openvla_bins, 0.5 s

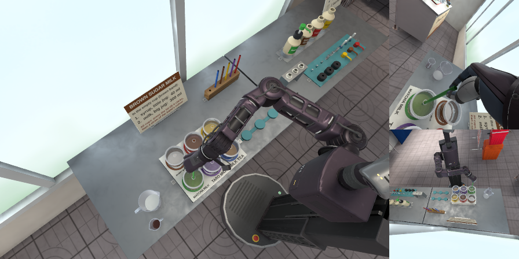R -5 157 865, -2 38 92, -91 38 -18, 0, tips 13 30 104, 14 47 105, 5 37 56, -9 35 50, -18 34 45. Base. Camera 1186, 2 -38 -93

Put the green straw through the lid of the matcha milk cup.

129 152 190 127 126 129 0 128 128 128 128 128 128 128 128 128 128 128 128 128 128 128 128 128 128
